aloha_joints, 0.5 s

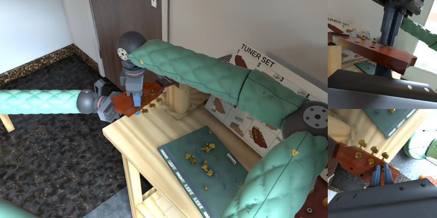R joints 110 18 -95 102 -72 88 -34, 676 118 1025, 0 0 -100, -89 -45 0, 9. L joints 80 64 -92 117 18 36 -118, 676 127 973, 6 -98 16, -100 -7 0, 0. Torso joints 517. Base. Camera 73 -295 1719, 62 33 -71, 46 -89 -1
[1.388, 1.111, -1.602, 2.049, 0.317, 0.628, -2.053, 0.00, 1.918, 0.317, -1.654, 1.775, -1.251, 1.527, -0.596, 0.08, 0.517, 0.000, 0.000, 0.000]

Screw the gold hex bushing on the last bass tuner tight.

[1.379, 1.110, -1.592, 2.050, 0.329, 0.631, -2.064, 0.00, 2.017, 0.302, -1.770, 1.775, -1.171, 1.436, 0.464, 0.00, 0.518, 0.000, 0.000, -0.001]
